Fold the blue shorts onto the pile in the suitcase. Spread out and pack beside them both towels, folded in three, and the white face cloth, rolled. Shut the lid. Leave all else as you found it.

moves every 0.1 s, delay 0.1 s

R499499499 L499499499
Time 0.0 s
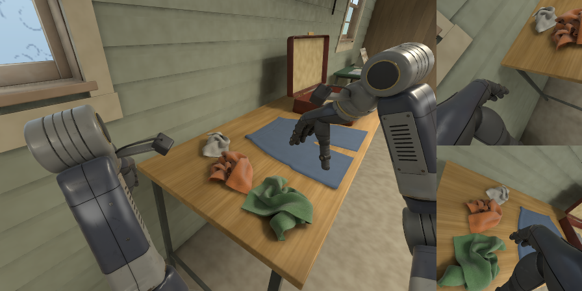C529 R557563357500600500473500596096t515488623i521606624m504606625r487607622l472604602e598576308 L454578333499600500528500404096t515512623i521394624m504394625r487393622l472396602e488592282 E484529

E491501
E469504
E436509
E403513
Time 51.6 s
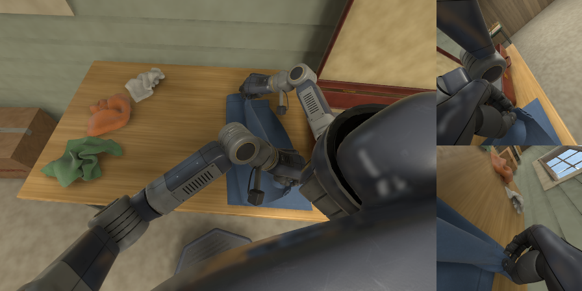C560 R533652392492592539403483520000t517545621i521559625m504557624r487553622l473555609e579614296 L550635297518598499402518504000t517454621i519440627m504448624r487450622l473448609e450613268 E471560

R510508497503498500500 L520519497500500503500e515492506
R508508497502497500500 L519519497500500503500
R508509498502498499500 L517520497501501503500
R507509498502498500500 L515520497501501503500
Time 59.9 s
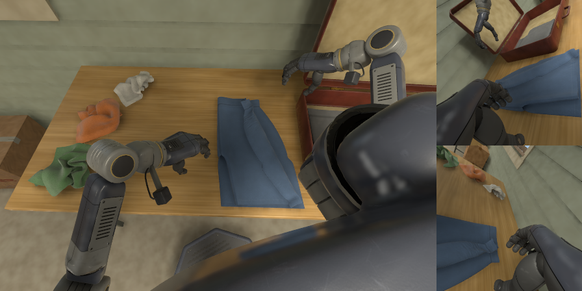C560 R563619374486599509415484550059t515509624i521584625m504584625r487584621l472586609e596604290 L484629310514598511424517438059t515490625i521416625m504416625r487416622l473413609e433628232 E471560

R475499500500497500500 L483500490500496500500 B500491483
R473499500500496500500 L481500490500496500500 B500491481
R470499499500496500500e497499509 L480500490500496500500 B500490480
R469499499500496500500 L479499489500496500500 B500489479
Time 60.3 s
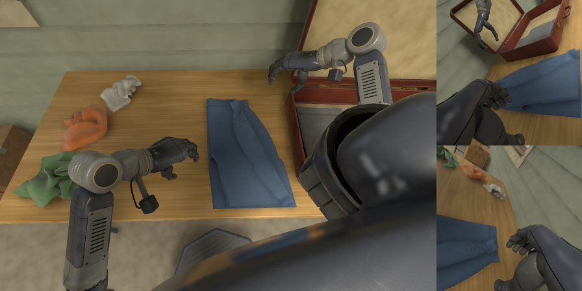C560 R551619375486599508413484546059t515509624i521584625m504584625r487584621l472586609e594604293 L476629307513598512427518434059t515490625i521416625m504416625r487416622l473413609e438630225 E471560

R469499500501496500500 L479500488500496501500 B500489479
R468500499500495500500 L479500487500496501500 B500489478
R466499498500495500500 L478500486499496500500 B501488477
R465498497501496500500 L477500486499496500500 B501488477
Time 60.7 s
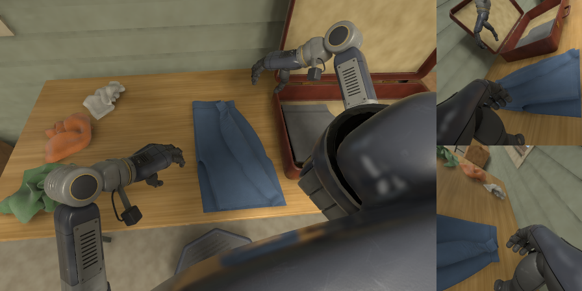C560 R539619375486599507410484541059t515509624i521584625m504584625r487584621l472586609e591604297 L468629303512598513431518430059t515490625i521416625m504416625r487416622l473413609e442630220 E471560

R465499497500496501500e493499512 L477500486500495500500 B500488476
R465499496500495501500 L478500485500495500500 B500487476
R466499494500495500500 L479499483500496501500 B500487476
R465499495501495500500 L479499484500496501500 B500488476
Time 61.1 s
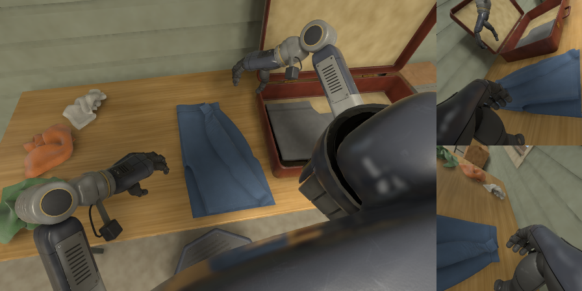C560 R524619374485599506407484534059t515509624i521584625m504584625r487584621l472586609e588604303 L458629297512598513436518425059t515490625i521416625m504416625r487416622l473413609e450630215 E472560

R465499495501495500500 L478500484500495500500 B500488476
R465499493500496500500 L478500483500495500500 B500488476
R466499493500496500500e490497514 L479500484499496500500 B500488477
R468499492500495500500e490496514 L481500484499496500500 B500488477
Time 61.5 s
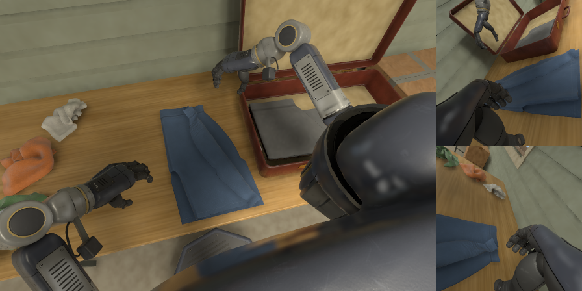C560 R507619372485599505405484527059t515509624i521584625m504584625r487584621l472586609e583603310 L448629290510598515442518420059t515490625i521416625m504416625r487416622l473413609e458630214 E471560

R469499492500495501500e489497513 L481500484500495500500 B501488478
R470500492500496501500 L483500484500496500500 B501489479
R471500492500496500500 L484500484500496500500 B500490480
R472499492500496500500 L484500484500496500500 B500490481
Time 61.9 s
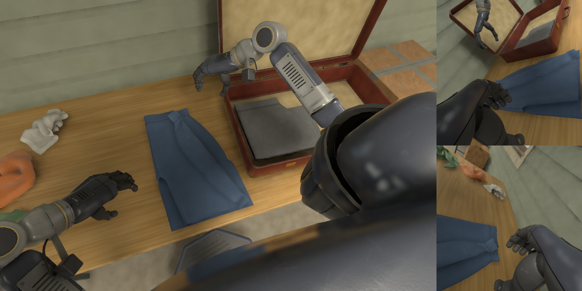C560 R493619369484599503403484520059t515509624i521584625m504584625r487584621l472586609e578602316 L439629283509598515448518417059t515490625i521416625m504416625r487416622l473413609e462629214 E471560

R474498491501497500500 L485499485500497500500 B500490482
R477499492501497500500 L487500486499497500500 B500491483
R478499493500497500500 L488500487499497500500 B500492484
R480499493500497501500 L489500488500497500500 B500493485
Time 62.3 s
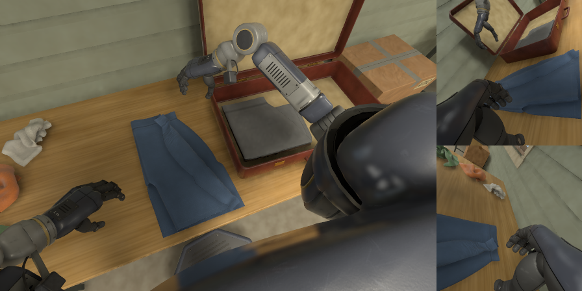C560 R484619367485599503402484515059t515509624i521584625m504584625r487584621l472586609e573602320 L434629278509598515452518414059t515490625i521416625m504416625r487416622l473413609e462629215 E471560

R482499493e493496507 L490500489500497500500 B500494487
R485499493500498500500e494496507 L491500490 B500494489
R487499494e492497506 L492500491500498500500 B500495491
R489500495500498500500 L494500493 B500496492
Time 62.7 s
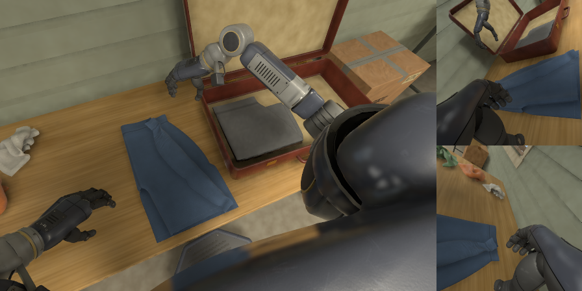C560 R476619364484599502402484512059t515509624i521584625m504584625r487584621l472586609e569600323 L429629274508598516455518412059t515490625i521416625m504416625r487416622l473413609e462629216 E471560

R491499495 L496499494500499500500 B501497493
R494499496 L496500495 B501497495
R496499498
L499500498
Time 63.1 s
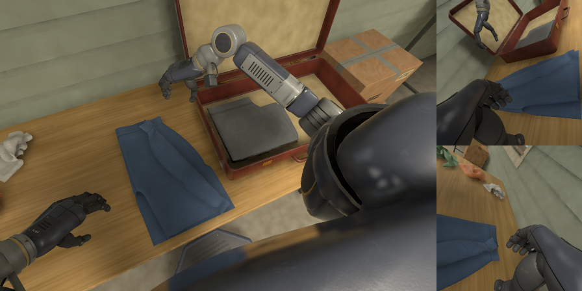C560 R472619363484599502402484510059t515509624i521584625m504584625r487584621l472586609e567600324 L427629272508598516457518411059t515490625i521416625m504416625r487416622l473413609e462629217 E471560

hold
R500499498
hold
hold
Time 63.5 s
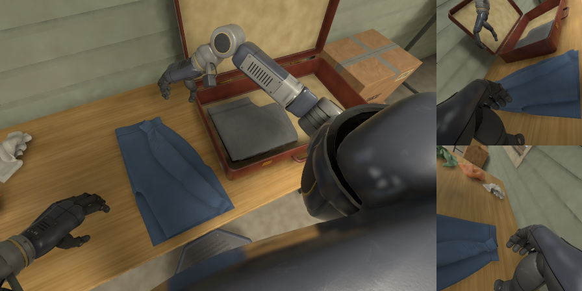C560 R471619363484599502402484510059t515509624i521584625m504584625r487584621l472586609e567600324 L427629271508598516457518411059t515490625i521416625m504416625r487416622l473413609e462629217 E471560

hold
E508502
E532507
E562514
E584519
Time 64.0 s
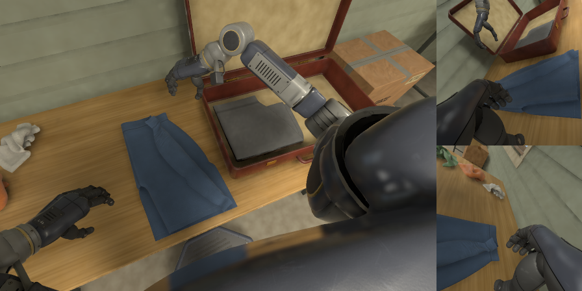C561 R481619365484599503403484517059t515509624i521584625m504584625r487584621l472586609e573600320 L430629277509598515451518415059t515490625i521416625m504416625r487416622l473413609e461629220 E476561

E587519
E568515
hold
hold
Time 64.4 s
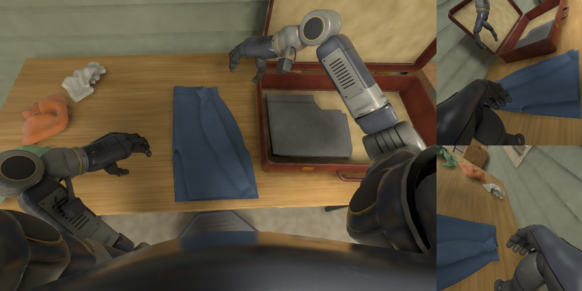C565 R525618365486599508414484549059t515509624i521584625m504584625r487584621l472586609e597599292 L448628300514598511425518436059t515490625i521416625m504416625r487416622l473413609e458628235 E495565

hold
hold
hold
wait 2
R494500499500498498500 L507501500500501500500t500497500i500502500m500501500r500501500l500502500
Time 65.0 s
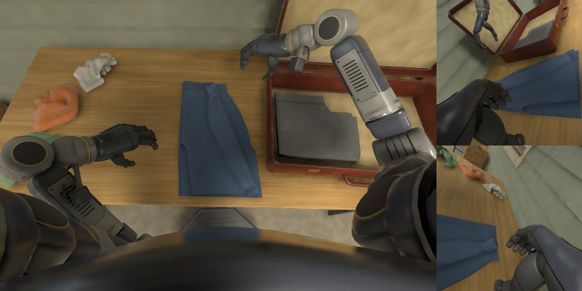C566 R530618365486599509416484552059t515509624i521584625m504584625r487584621l472586609e599599289 L450628302514598511423518439059t515490625i521416625m504416626r487416622l473413609e458628237 E497566

R488500499500496497500t500501500i500499500 L515502502500502499500t500492500i500504500m500503500r500503500l500504500
R484502499499494496500 L520503504501503499500t500496500i500502500m500501500
R482504499499493495500r500499500l500499500 L522504504501503499500t501489498i500506499m500505499r500505500l500504500
R481505499499492494500t501506500i500497500m500498500 L524506504501503499500t500499500i500501500m500501500
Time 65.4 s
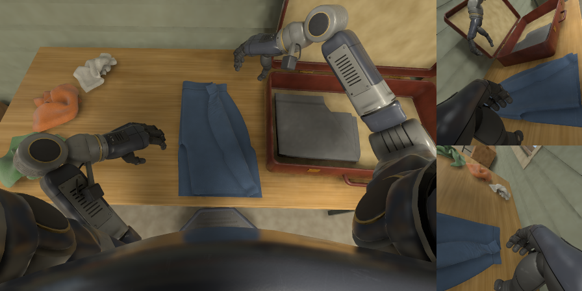C566 R525618365491599507412489546059t515510624i521583625m504584625r487584621l472586609e598597293 L457629303515598511421518442051t515485625i521419625m504418625r487418622l473417609e460627235 E497566

R480506499499492494500t500501500i500499500m501500500r500498500l500498500 L526507505501504499500t500491499i500505500m500504500r500506500l500505500
R478509499499491494500t500505500i500497500m500498500 L528509505501504499500t499501500r500503500
R478512499498490493500t500499500i500499500m501500500r500498500l500498500 L528511505501504499500t500497500i500505500m500505500r500505500l500506500
R478515498498489493500t500504500i500498500m500499500 L529513505501505499500i500505500m500505500r500504500
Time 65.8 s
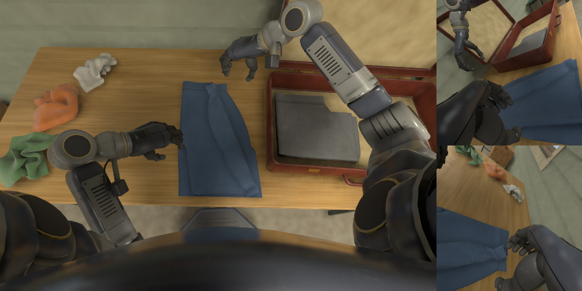C566 R515623365501600503405500532052t515514624i521581625m504582625r487582621l472584610e590592303 L471633306517598510417520447040t515479624i521425625m504423625r487425622l473423609e463626229 E497566

R478517498499489493500t500499500i500499500r500498500l500499500e482490518 L529514505501505498500t500497500i500505500m500505500r500505500l500505500
R478519499499489492500t500504500i500498500m500499500 L528516504501505498500t500497500i500505500m500505500r500505500l500505500
R479521499499489492500t500499500i500499500m500497500r500498500l500499500 L527517504502505498500t500497500i500505500m500505500r500505500l500505500
R480523498499489492500t500504500i500498500m500499500 L526519503502505498500t500497500i500505500m500505500r500505500l500505500
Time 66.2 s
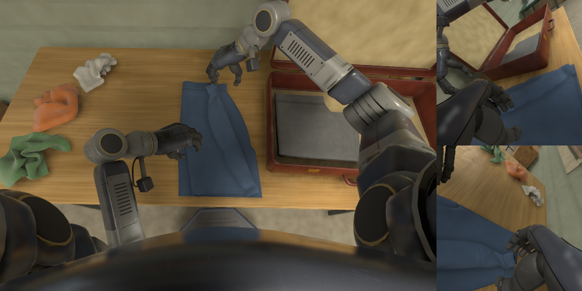C566 R507630365511599502402511517050t515516624i521579625m504582625r487581621l472583610e584589309 L482640308520598510414522453031t515476624i521431625m504429625r487430622l473429609e462625226 E497566

R482524499499489492500t500499500i500499500m500497500r500498500l500498500 L524520502501505499500t500493500i500505500m500505500r500505500l500505500e500499498
R484525499498488492500t500503500i500498500m500499500 L522520502501506499500t500497500i500505500m500505500r500505500l500505500
R485526499498489492500t500507499i500496500m500498500r500498500l500498500 L520520502501505498500t500494500i500505500m500505500r500505500l500504500
R487525498499490493500t500501500i500499500 L518519501501505498500t500497500i500505500m500505500r500505500l500504500
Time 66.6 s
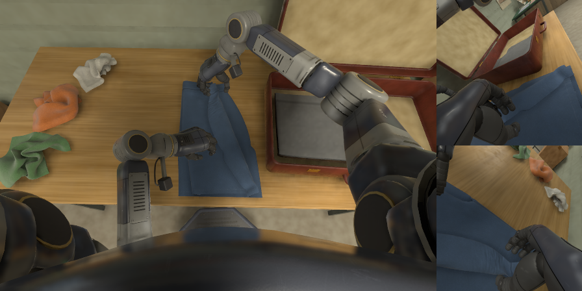C566 R500641365523597502403523499046t515517624i521577625m504579625r487579621l472581610e572587315 L493649309522597509411524461020t515471624i521437625m504435625r487437622l473435609e462625224 E497566

R489524498499490494500t500498500m500498500 L517519500501504499500t500497500i500505500m500505500r500506500l500504500
R491524498499493495500 L515519499501503499500t500497500i500505500m500505500l500504500
R492524499500496497500 L513519498t500496500i500505500m500505500r500506500l500504500
R494524499 L511518498t500496500i500505500m500505500r500506500l500504500
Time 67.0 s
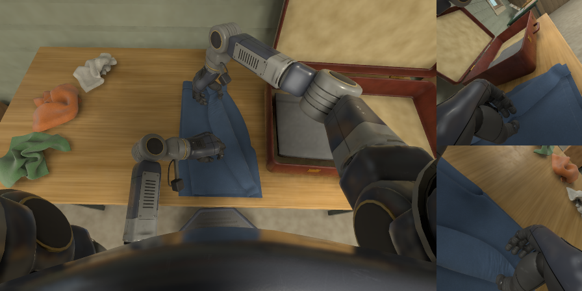C566 R496654365532595503406532486045t515517624i521577625m504577625r487578621l472580610e558588317 L501658309525597508410526466008t515466624i521444626m504442625r487444622l473441609e461625224 E497566

R496524499 L509518499t500496500i500506500m500505500l500504500
R497522499e490504498 L507517499t500496500m500506500l500504500
R498519499 L505514499t499496500l500504500
R498510499 L502507499t499496500
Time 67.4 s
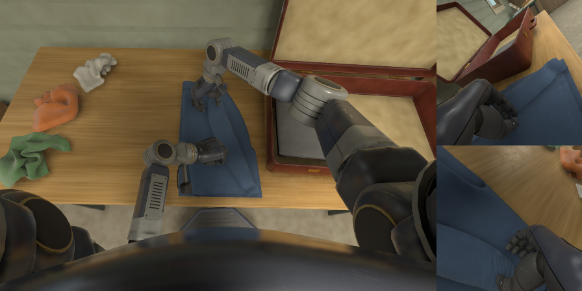C566 R494663365532595504406532486045t515517624i521577625m504577625r487578621l472580610e555590316 L504665309525597508410526466000t515462624i521449626m504448626r487449622l473445609e461625223 E497566

L500502499t500495500
Lt501493498i500504498m500502499
Lt501488495i499508497m501503498
Lt502482492i499511495m501505497
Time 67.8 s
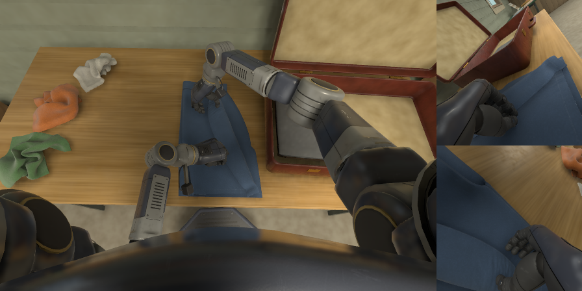C566 R494665365531595504406532486045t515517624i521577625m504577625r487578621l472580610e553591315 L504667309525596509410526466000t515459624i521449626m504450625r487449622l473447609e461625223 E497566

Lt504473486i498516492m501507496
L501499500t504474487
R501500499
Li495514493
hold
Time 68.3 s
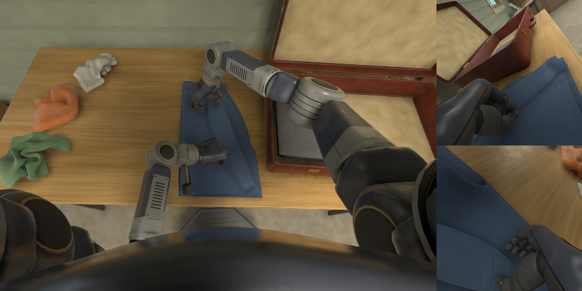C566 R494665365531595504406532486045t515517624i521577625m504577625r487578621l472580610e554591315 L505667309525596509410526466000t515453622i524451625m505451625r487449622l473447609e461625223 E497566

Li494512494
Lt503482490i494509496
L500500499
R501500499 L500501499i495511495
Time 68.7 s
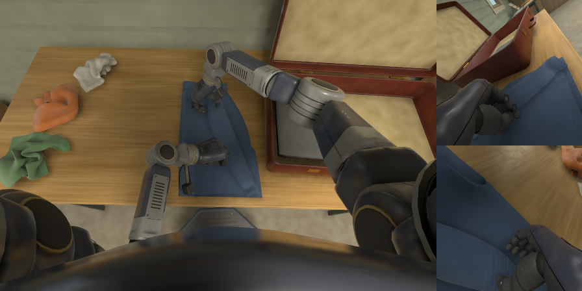C566 R494665365531595504406532486045t515517624i521577625m504577625r487578621l472580610e554591315 L505667309525596509410526466000t515449621i524453624m505450625r487449622l473447609e461625223 E497566

R501501499 Li500513494
R501502499 L501501499
R501502499 L501502499
R501502499 Lt507481490
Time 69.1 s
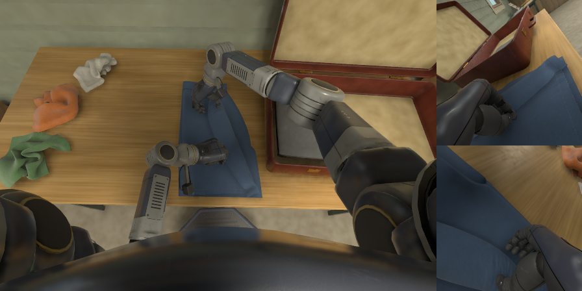C566 R494666365531595504406532486045t515517624i521577625m504577625r487578621l472580610e553591315 L505667309525596509410526466000t511451621i518453624m504448625r487449622l473447609e461625223 E497566

R500502499 L500501500
R500502499 L500502500
R501501499 Li501513494m501512495r500503500l499501500
R501501499 L501501499i501515493r500504500l499504500
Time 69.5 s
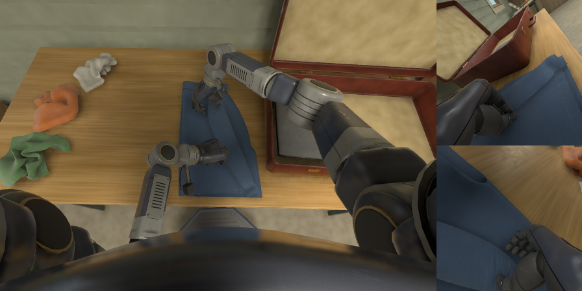C566 R494667365531595504406532486045t515517624i521576625m504577625r487578621l472580610e553591315 L505668309525596509410526466000t511451621i518453624m504448626r487449622l473447609e460625224 E497566

Ll500504500
Lt505481490i498514493m501510495
R502502499m499500500 L500500499
L500501499
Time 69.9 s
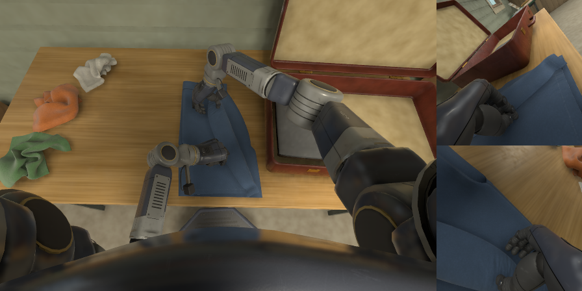C566 R494667365531595504406531486044t515517624i521576625m504577625r487578621l472580610e553591315 L505668309525596509410526466000t513450621i521454624m503450625r487452622l473451609e460625224 E497566

R502501499
Ri500501500 L500500500
R501501499
hold
Rm500501501
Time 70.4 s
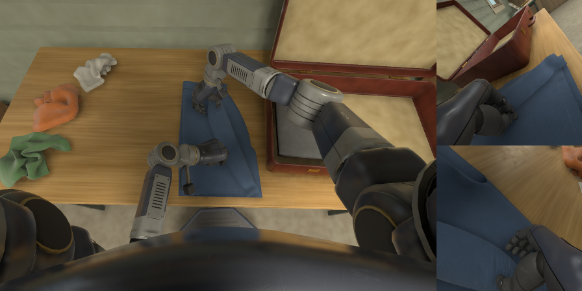C566 R494667365531595504406531486045t515517624i521576625m504577626r487578621l472580610e553592315 L505669310525596509410526466000t512450621i521454624m503450625r487453622l473451609e460625224 E497566

Ri500501501
Rm501501501
hold
hold
Ri500502500m500501500
hold
hold
hold
hold
Rm500501500
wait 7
Ri501502500
hold
hold
Ri500502500
hold
hold
Rm499500500
hold
hold
hold
hold
hold
Rm500501500
hold
hold
R501500499m501500500
R501499499
R501499499 L500499499
R501499499i500501500 L501499499
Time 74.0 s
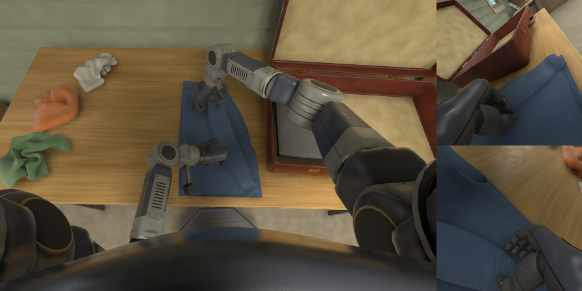C566 R495666365531595504406531486045t515517624i521577625m504577625r487578621l472580610e553591315 L505669310525596509410526466000t512450621i521454624m503450625r487453622l473451609e460625224 E497566

R502499499
R503499500 L503500500
R505500500i500499500 L504500501
R507499501 L506499501
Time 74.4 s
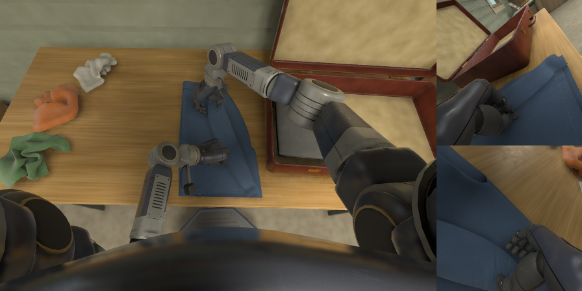C566 R496666365531595504406532486046t515517624i521579625m505577625r487578621l472580610e554591315 L506668310525596509410526466000t512450621i521454624m503450625r487453622l473451609e460625224 E497566

R508499502 L507499501
R510499502 L508500502
R512500502i499498500 L510500502
R513500503 L511500502
